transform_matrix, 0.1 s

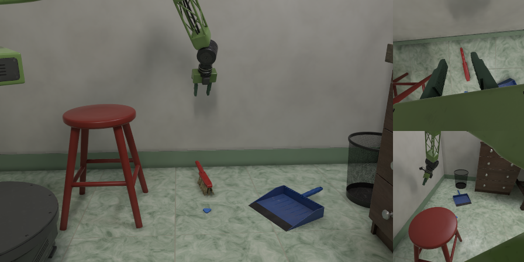R 1039 234 457, 19 43 -88, 92 -40 0, 52. Base. Camera -14 -1145 824, 57 76 -31, 80 -60 0
matrix: 0.351 0.916 0.193 1.039 0.809 -0.401 0.431 0.234 0.472 0.005 -0.882 0.457; gripper: 0.052
base: 0.000 0.000 0.000

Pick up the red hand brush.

matrix: 0.352 0.916 0.193 1.039 0.809 -0.401 0.430 0.234 0.471 0.004 -0.882 0.439
